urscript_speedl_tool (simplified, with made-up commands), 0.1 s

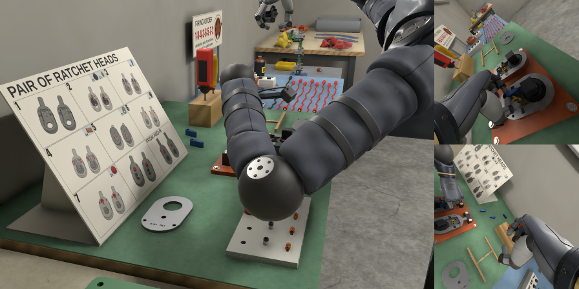R 157 138 1218, 0 100 -1, -97 0 -22, 13, tips 17 27 106, 17 67 108, 7 43 74, -10 40 66, -22 39 59. L 90 387 939, 3 100 1, -29 2 -96, 2, tips 19 -34 106, 19 -57 108, 7 -45 62, -10 -43 56, -22 -42 51. Base. Camera 422, 0 37 93, 100 0 0

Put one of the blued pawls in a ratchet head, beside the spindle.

right: speedl(in_tool([0.000, 0.000, 0.000, 0.00, 0.00, 0.00]), a=5)
right: rq_move(221)
right: set_thumb([0.000, 0.000, 0.000])
right: set_index([0.000, 0.000, 0.000])
right: set_middle([0.000, 0.000, 0.000])
right: set_ring([0.000, 0.000, 0.000])
right: set_little([0.000, 0.000, 0.000])
left: speedl(in_tool([-0.005, 0.002, 0.012, 0.00, 0.00, 0.00]), a=5)
left: rq_move(254)
left: set_thumb([0.000, 0.000, 0.000])
left: set_index([0.000, 0.000, 0.000])
left: set_middle([0.000, 0.000, 0.000])
left: set_ring([0.000, 0.000, 0.000])
left: set_little([0.000, 0.000, 0.000])
set_base([0.000, 0.000, 0.00])
